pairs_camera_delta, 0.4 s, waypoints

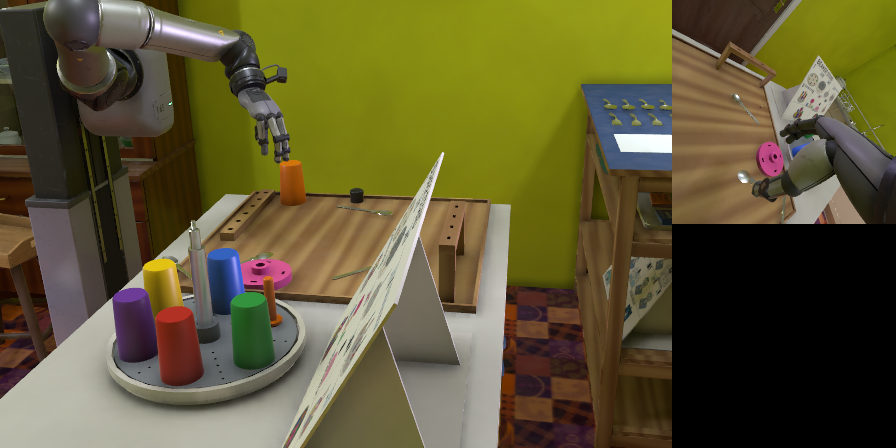R -111 -125 1307, 8 96 27, 45 21 -87, 67, tips 13 -1 104, 20 79 105, 5 79 105, -9 34 55. Base. Camera 1336, -4 -93 -37

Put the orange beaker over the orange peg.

position x=+9 y=-36 z=+155 rotation rx=+2.5 ry=-20.3 rz=-6.1 grip=+1 thumb thumb_x=+0 thumb_y=+0 thumb_z=+0 index index_x=+0 index_y=+0 index_z=+0 middle middle_x=+0 middle_y=+0 middle_z=+0 ring ring_x=+0 ring_y=+0 ring_z=+0 | base forward=+0 left=+0 turn_left=+0.0
